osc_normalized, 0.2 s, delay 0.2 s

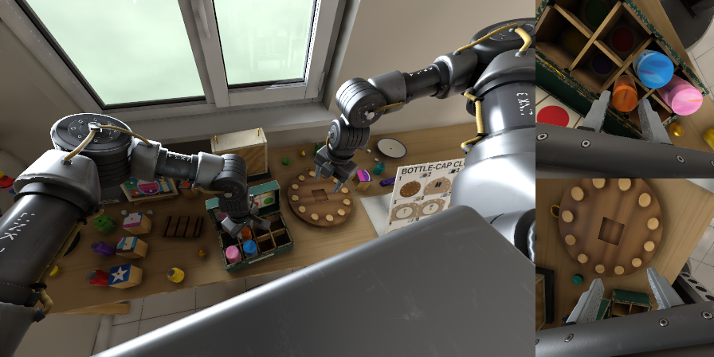R 389 -331 202, 0 0 -100, -92 -38 0, 63. L 372 -34 90, -2 -1 -100, -48 87 0, 42. Base. Head -20 54. Camera 118 -26 727, 55 -20 -81, -34 -94 0

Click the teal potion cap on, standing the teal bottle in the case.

[0.190, 0.176, -0.144, -0.001, 0.005, 0.024, 0.03, 0.000, -0.003, 0.052, 0.000, 0.000, 0.000, 0.24, 0.000, 0.000, 0.000, 0.000, 0.000]
